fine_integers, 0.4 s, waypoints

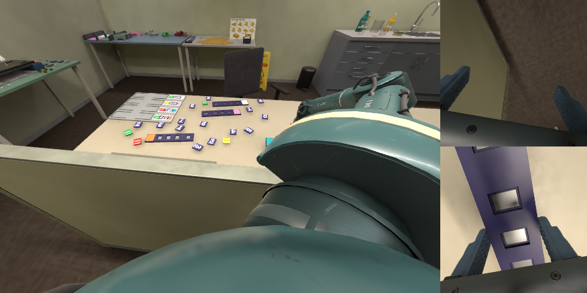R 209 -726 49, 0 0 -100, -53 85 0, 63. L 506 243 367, 0 0 -100, 0 100 0, 110. Base. Head -47 44. Camera 85 -60 592, 49 -52 -70, -73 -69 0
20942,-72615,4882,8635,-30170,-19,6266,50612,24329,36694,10,-31415,-9,11000,0,0,0,-8157,7740

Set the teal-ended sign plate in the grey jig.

33079,-72252,15431,13195,-28465,36,5278,50602,24336,36665,8,-31416,0,11000,0,3,-1,-8139,7735
